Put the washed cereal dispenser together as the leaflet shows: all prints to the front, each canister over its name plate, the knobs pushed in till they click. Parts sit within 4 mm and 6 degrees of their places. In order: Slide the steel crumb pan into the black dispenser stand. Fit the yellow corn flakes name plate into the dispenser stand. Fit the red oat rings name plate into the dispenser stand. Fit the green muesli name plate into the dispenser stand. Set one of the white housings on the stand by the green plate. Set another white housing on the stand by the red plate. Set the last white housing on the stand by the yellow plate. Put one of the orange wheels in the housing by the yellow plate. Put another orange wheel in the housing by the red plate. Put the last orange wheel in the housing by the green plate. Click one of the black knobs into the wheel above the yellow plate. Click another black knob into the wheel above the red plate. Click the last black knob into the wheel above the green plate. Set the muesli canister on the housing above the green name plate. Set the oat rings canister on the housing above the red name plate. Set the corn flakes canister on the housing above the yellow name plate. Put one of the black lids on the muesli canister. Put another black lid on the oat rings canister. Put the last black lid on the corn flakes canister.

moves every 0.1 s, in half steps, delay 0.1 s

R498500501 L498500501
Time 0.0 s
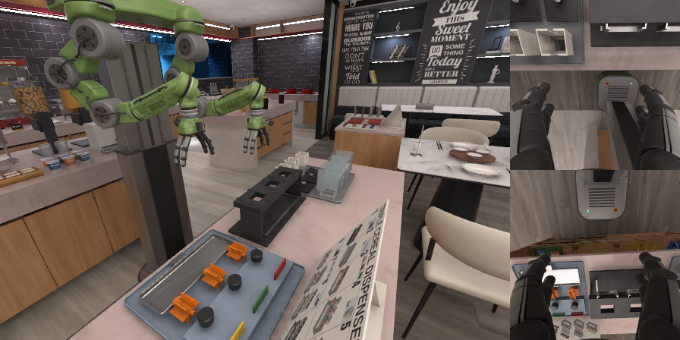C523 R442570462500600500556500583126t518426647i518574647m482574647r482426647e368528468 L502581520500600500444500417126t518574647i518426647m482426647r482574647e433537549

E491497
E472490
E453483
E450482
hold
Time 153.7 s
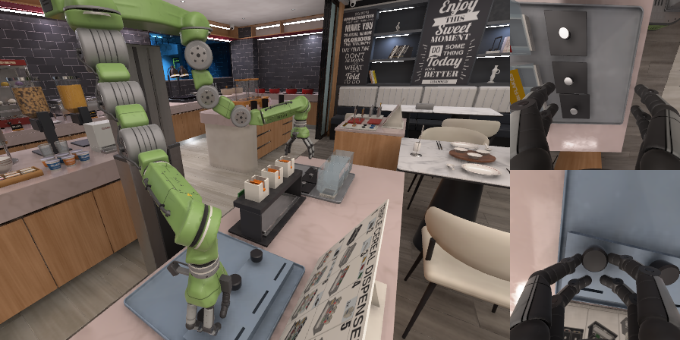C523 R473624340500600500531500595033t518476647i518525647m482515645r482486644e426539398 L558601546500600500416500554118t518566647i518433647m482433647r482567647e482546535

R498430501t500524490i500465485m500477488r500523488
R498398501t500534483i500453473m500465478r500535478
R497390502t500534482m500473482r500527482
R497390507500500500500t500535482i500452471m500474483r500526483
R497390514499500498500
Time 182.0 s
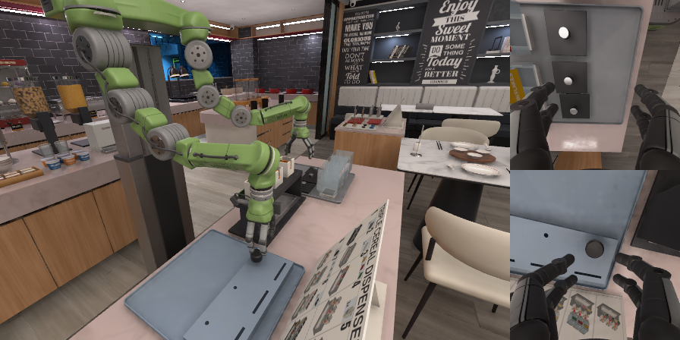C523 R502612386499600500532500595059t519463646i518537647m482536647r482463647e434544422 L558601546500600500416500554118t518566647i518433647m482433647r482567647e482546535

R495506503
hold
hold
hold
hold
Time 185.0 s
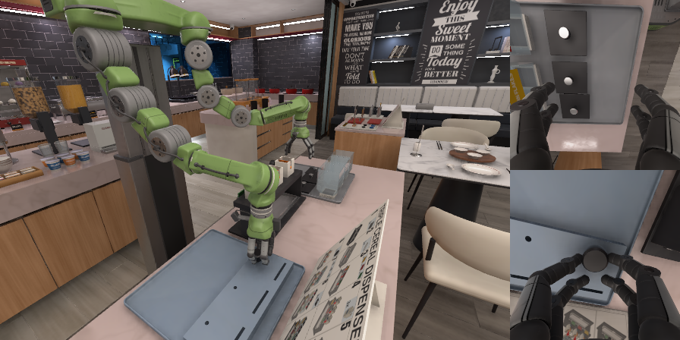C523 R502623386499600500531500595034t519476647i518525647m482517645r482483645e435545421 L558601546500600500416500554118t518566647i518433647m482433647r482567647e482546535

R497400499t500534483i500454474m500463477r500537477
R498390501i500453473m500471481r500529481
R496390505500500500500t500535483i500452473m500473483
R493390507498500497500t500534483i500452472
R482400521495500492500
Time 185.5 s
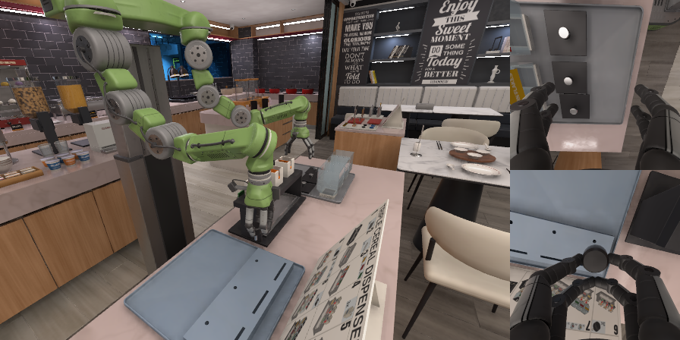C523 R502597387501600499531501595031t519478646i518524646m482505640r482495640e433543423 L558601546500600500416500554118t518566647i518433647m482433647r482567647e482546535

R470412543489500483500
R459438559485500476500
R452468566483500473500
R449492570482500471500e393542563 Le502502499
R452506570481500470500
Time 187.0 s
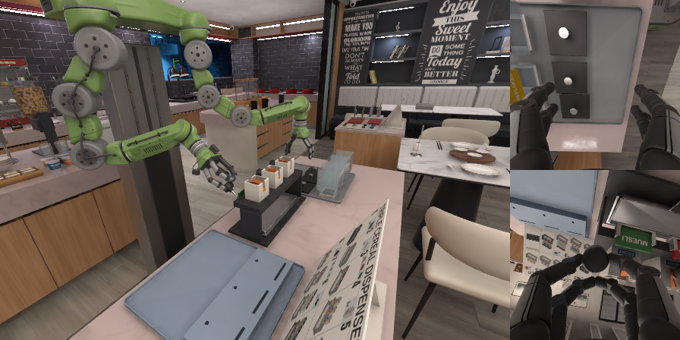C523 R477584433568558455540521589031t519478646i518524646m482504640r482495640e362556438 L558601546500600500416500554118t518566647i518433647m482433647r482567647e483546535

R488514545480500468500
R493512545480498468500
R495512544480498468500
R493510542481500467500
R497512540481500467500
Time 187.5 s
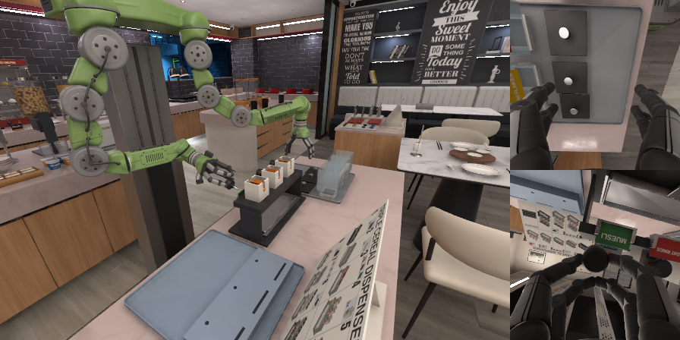C523 R475587444581527448547525585031t519478646i518524646m482504640r482495640e367558426 L558601546500600500416500554118t518566647i518433647m482433647r482567647e483546535

R503512538480500468500
R515508524484500475500
R534504497490500485500
R535502485496500493500
R517500489
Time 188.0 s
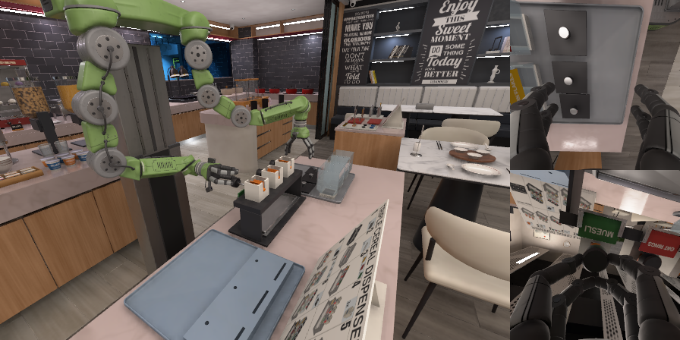C523 R480589450584501446553525581031t519478646i518524646m482504640r482495640e376562432 L558601546500600500416500554118t518566647i518433647m482433647r482567647e482546535

hold
hold
hold
hold
R501498497499500498500
R503496493496500498500
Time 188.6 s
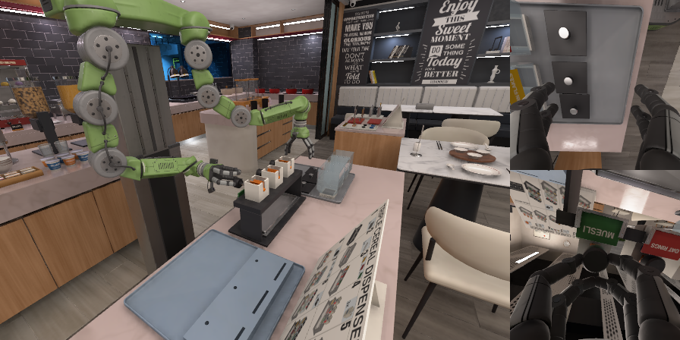C523 R482589449584501446552525581031t519478646i518524646m482504640r482495640e376562433 L558601546500600500416500554118t518566647i518433647m482433647r482567647e483546535

R506496491
R509498492
R509498492
R507500493
R504500495
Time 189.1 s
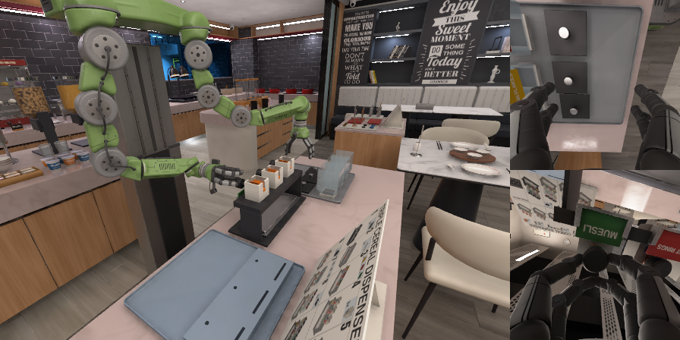C523 R484588447584499446553526581031t519478646i518524646m482504640r482495640e376562435 L558601546500600500416500554118t518566647i518433647m482433647r482567647e483546535

hold
hold
hold
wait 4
R507500493502500499500
R518500487
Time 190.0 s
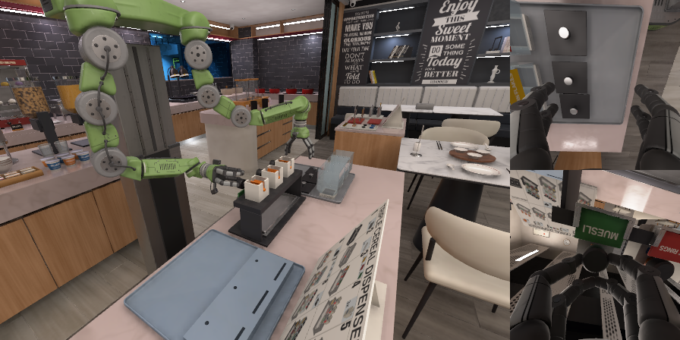C523 R486588446584499446553525581031t519478646i518524646m482504640r482495640e376562435 L558601546500600500416500554118t518566647i518433647m482433647r482567647e483546535

R518500484
R513498487
R511500491
R514502489
hold
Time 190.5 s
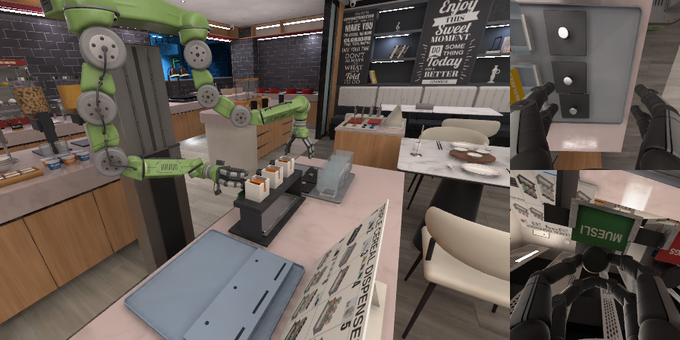C523 R489588444584499446553525581030t518478646i518524646m482504640r482495640e377562437 L558601546500600500416500554118t518566647i518433647m482433647r482567647e483546535

R509504492
R496504498
R486502504
R486500504500500500500
hold
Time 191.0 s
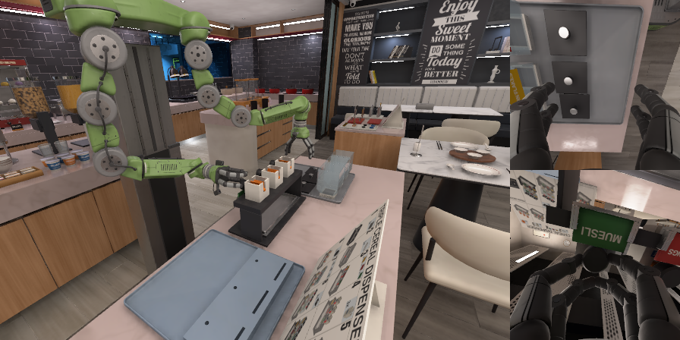C523 R488589444584499446553525581031t519478646i518524646m482504640r482495640e376562436 L559601546500600500416500554118t518566647i518433647m482433647r482567647e483546535

hold
hold
hold
hold
Rt500523491i500466486m500482490r500518490
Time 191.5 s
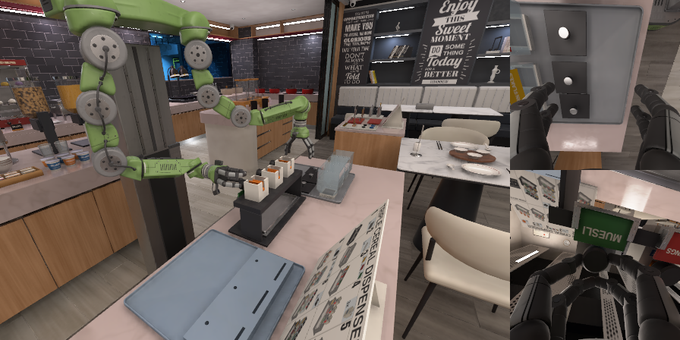C523 R487589444584499446553525581031t519478646i518524646m482504640r482495640e376562436 L558601546500600500416500554118t518566647i518433647m482433647r482567647e483546535

Rt500506498i500491498m500495498r500505498
Rt500499500i500501500m500501500r500499500
Rt500499500
Rt500498500i500501500m500501500r500499500
Rt500498500i500501500m500502500r500499500
Rt500493500i500506500m500511502r500489502
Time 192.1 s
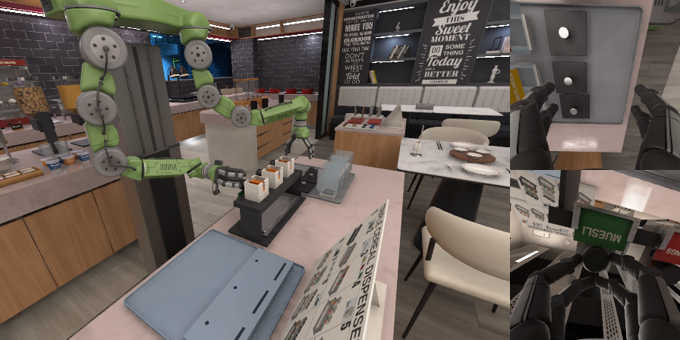C523 R487589444584499446553525581036t519475646i518527647m482507641r482492641e376562436 L558601546500600500416500554118t518566647i518433647m482433647r482567647e483546535

Rt500488500i500512500m500523504r500478504
Rt500489500m500525504r500476504
Rt500495500i500506500m500519503r500481503
Rt500499500i500501499m500511501
Ri500499500m500505501r500494501
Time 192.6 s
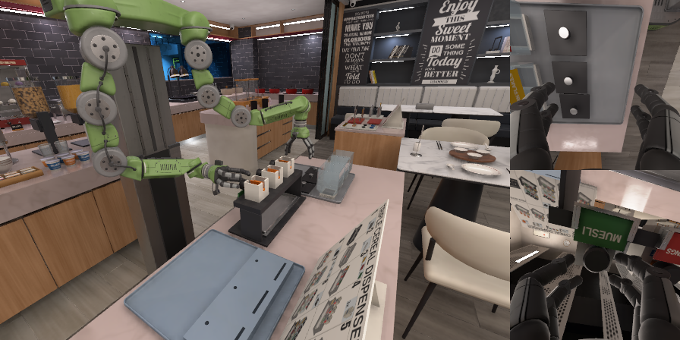C523 R487589444584499446553525581059t519463646i518538647m482533646r482467646e376562436 L558601546500600500416500554118t518566647i518433647m482433647r482567647e483546535

R492498503
R477498512m500502500
R465498515502500503500m500501500
R459492502509500514500
R462486484514500522500
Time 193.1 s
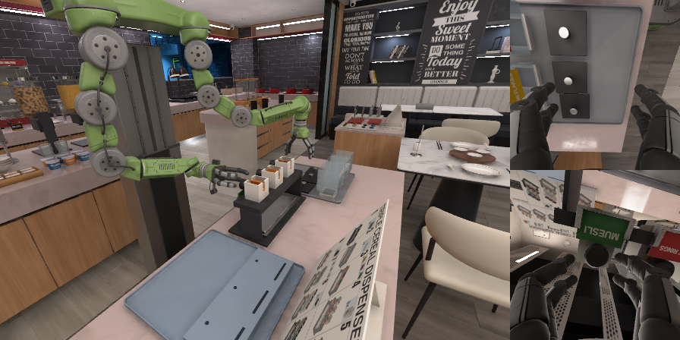C523 R482588447584502446552525582058t519463646i518537647m482537646r482463647e374561431 L558601546500600500416500554118t518566647i518433647m482433647r482567647e483546535

R470482467517500527500
R480482458521502529500
R484482456521502529500
R487480456519500530500
R488480455519500530500
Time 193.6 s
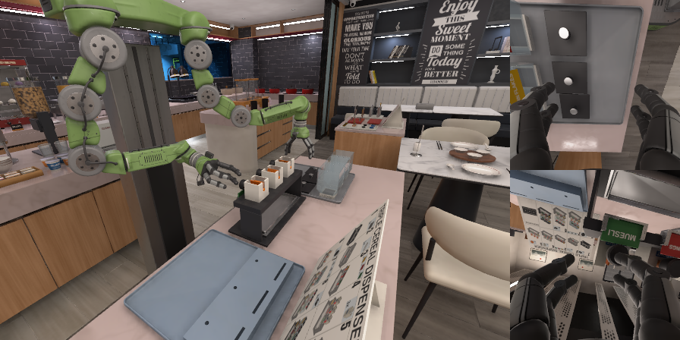C523 R476585437579534449546524586058t519463646i518537647m482537646r482463647e361555428 L558601546500600500416500554118t518566647i518433647m482433647r482567647e483546535

R489480453519500530500
R492482450519500530500
R497482450520500532500
R500482448520502532500
R505482445519500530500
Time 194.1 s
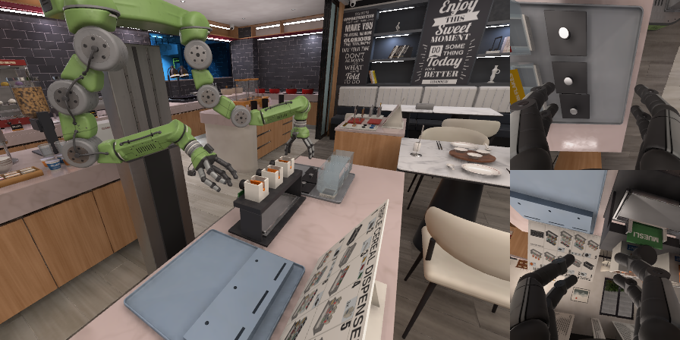C523 R474581426567561457540520590058t519463646i518537647m482537646r482463647e357554440 L558601546500600500416500554118t518566647i518433647m482433647r482567647e483546535

R509482443520500532500
R512482440520500532500
R514482437520500532500
R518482434520500532500
R523482431520500532500
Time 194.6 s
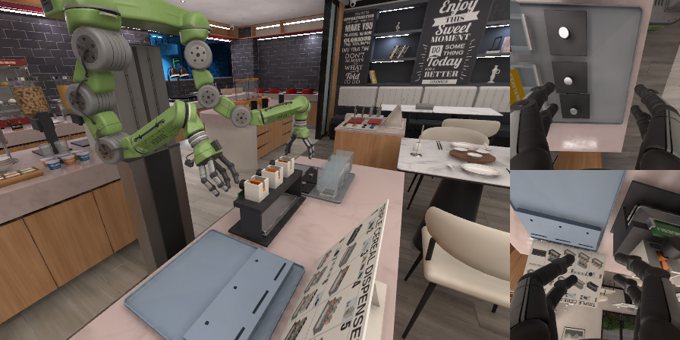C523 R477577410546584471535513593058t519463646i518537647m482537646r482463647e380556448 L558601546500600500416500554118t518566647i518433647m482433647r482567647e483546535

R524482430519500533500
R526482429519500533500
R526482429519500530500
R528482428519500530500
R525488432518500529500
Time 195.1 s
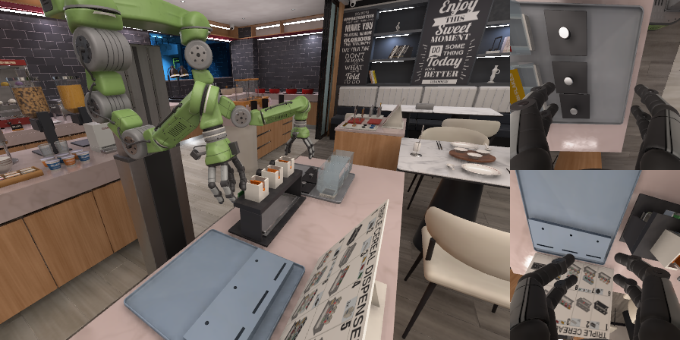C523 R484573392519597488531506595058t519463646i518537647m482537646r482463647e410546433 L559601546500600500416500554118t518566647i518433647m482433647r482567647e482546535

R520504445515500524500
R511516462511502517500
R503514482505500508500
R497504495499500503500
hold
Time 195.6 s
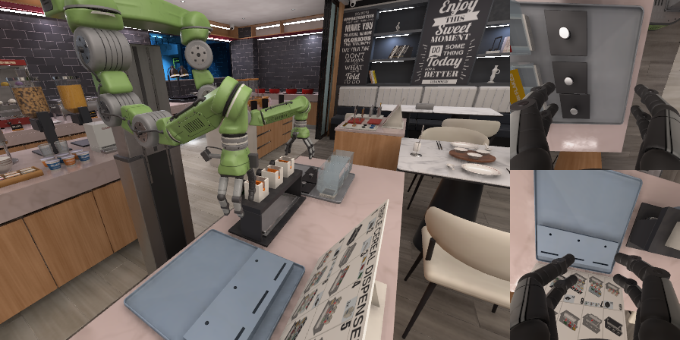C523 R488574379500600501531499595058t519463646i518537647m482537646r482463647e426533420 L559601545500600500416500554118t518566647i518433647m482433647r482567647e482547535

hold
hold
hold
R499502498
hold
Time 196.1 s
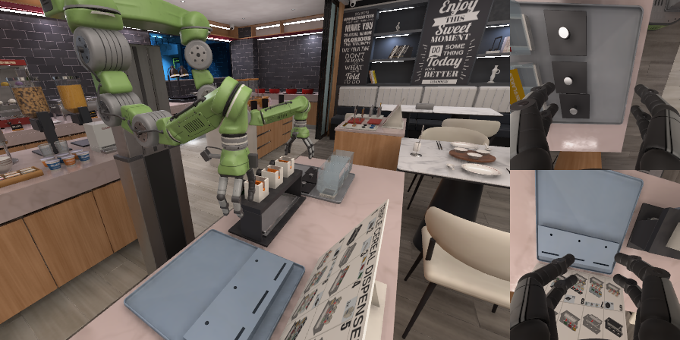C523 R488574379500600500531500595058t519463646i518537647m482537646r482463647e426534421 L558601546500600500416500554118t518566647i518433647m482433647r482567647e482546535

hold
hold
B500501500
B500506500
B501514500
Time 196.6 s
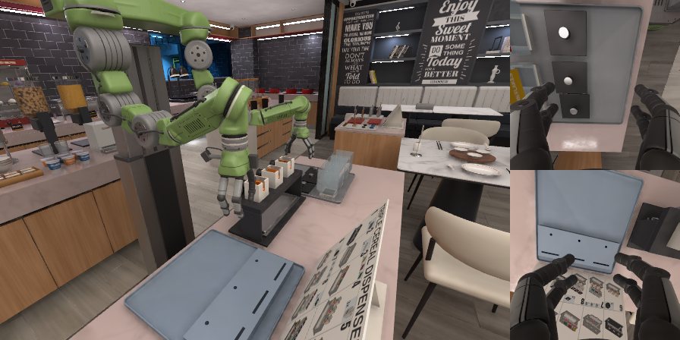C523 R488575380500600500531500595058t519463646i518537647m482537646r482463647e427534421 L559601546500600500416500554118t518566647i518433647m482433647r482567647e483547535

B501523500
B501532500
B502539500
B502546500
R500498504 B502552500
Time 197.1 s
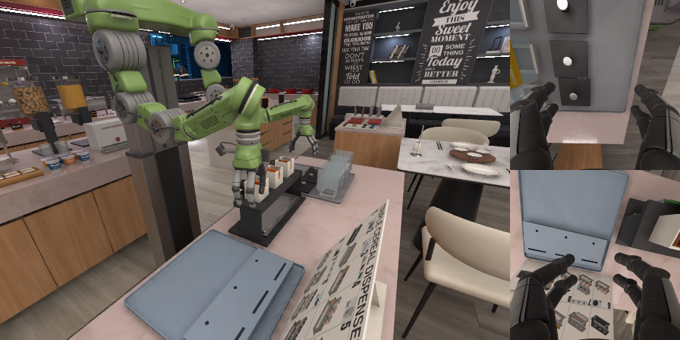C523 R497575392500600500531500595058t519463646i518537647m482537646r482463647e434534432 L567601559500600500416500554118t518566647i518433647m482433647r482567647e490546546

B502556499
B503558499
B503560500
B503561500
B503560500
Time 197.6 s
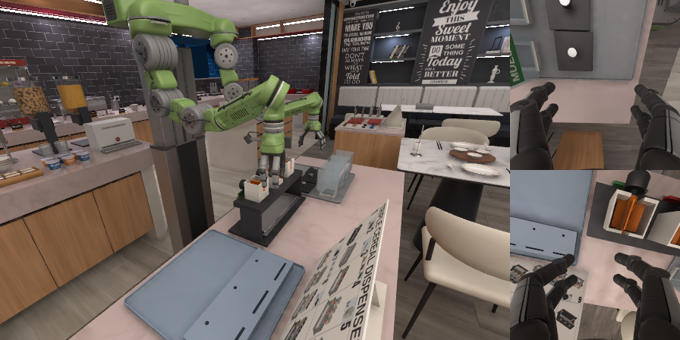C523 R517575420500600500531500595058t519463646i518537647m482537646r482463647e455534462 L587601586500600500416500554118t518566647i518433647m482433647r482567647e511546576

B502557500
B502554500
B502549500
B502543500
B502536499
